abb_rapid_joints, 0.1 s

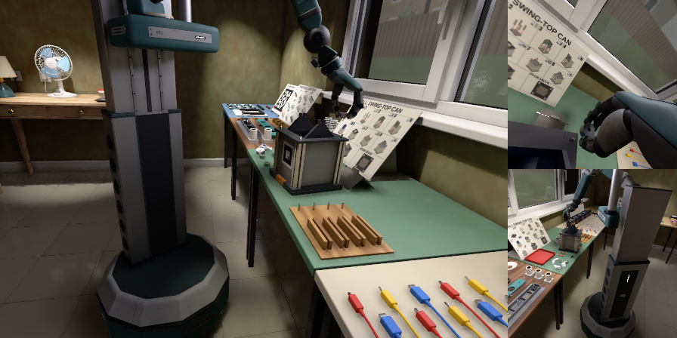R joints -39 56 97 -10 0, 529 392 965, 0 0 -100, 78 62 0, 18, tips 15 30 124, 25 64 125, 6 62 125. Torso joints 829. Base. Camera 959 -397 1095, -67 64 -36, 67 74 5
MoveAbsJ [-38.5,56.0,96.9,-9.8,0.0], vmax, fine, tool0;
g_MoveTo 17.5;
Set_thumb [14.6,30.1,124.0];
Set_index [24.6,63.6,125.1];
Set_middle [6.4,61.6,124.8];
Set_torso [829.1];
Set_base [0.0,0.0,0.0];

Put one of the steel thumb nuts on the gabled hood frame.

MoveAbsJ [-38.1,59.8,94.5,-11.5,-0.2], vmax, fine, tool0;
g_MoveTo 2.6;
Set_thumb [16.8,43.1,120.1];
Set_index [22.9,54.7,122.2];
Set_middle [6.1,57.1,122.8];
